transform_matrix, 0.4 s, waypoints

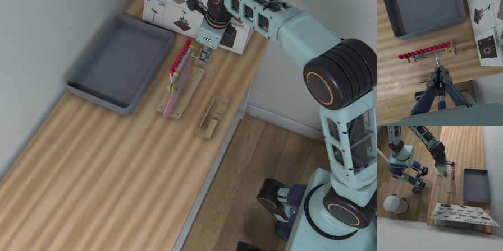R 524 -248 979, 20 0 -98, 2 -100 0, 1. Base. Camera 262 346 1825, 22 -39 -89, -90 -44 -3
matrix: 0.980 0.017 0.199 0.524 0.017 -1.000 0.001 -0.248 0.199 0.002 -0.980 0.979; gripper: 0.001
base: 0.000 0.000 0.000

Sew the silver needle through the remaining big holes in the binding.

matrix: 0.980 0.017 0.201 0.541 0.017 -1.000 0.001 -0.248 0.201 0.002 -0.980 0.980; gripper: 0.000
